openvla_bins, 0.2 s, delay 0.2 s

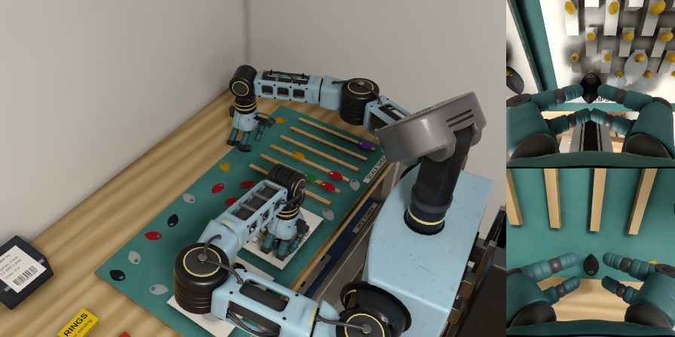R -13 -68 1512, 5 73 68, -51 60 -61, 27, tips 19 -22 109, 19 22 109, -19 22 109, -19 -22 109. L 79 193 1232, 5 74 67, 59 -56 58, 15, tips 19 15 109, 19 -16 108, -19 -6 108, -19 7 108. Base. Camera 1023, -2 -72 -69

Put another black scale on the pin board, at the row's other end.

128 134 134 128 128 128 56 128 128 128 128 128 128 128 127 128 128 128 128 127 128 130 128 124 124 1 128 128 128 128 128 128 128 128 128 128 128 128 128 128 128
